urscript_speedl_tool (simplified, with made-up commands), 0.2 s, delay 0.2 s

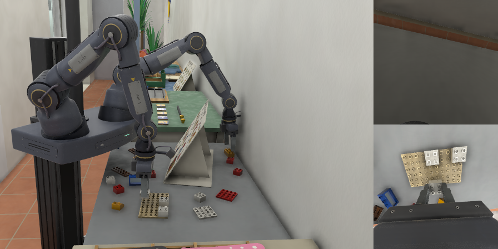R -119 561 1062, 0 100 -1, 1 -1 -100, 30. L 236 569 1579, 9 100 2, 23 0 -97, 78. Base. Camera 619, 1 29 96, 100 -4 0

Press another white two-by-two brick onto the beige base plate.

right: speedl(in_tool([0.001, 0.000, 0.002, 0.00, -0.01, -0.04]), a=5)
right: rq_move(254)
left: speedl(in_tool([0.000, 0.000, 0.000, 0.00, 0.00, 0.00]), a=5)
left: rq_move(74)
set_base([0.000, 0.000, 0.00])
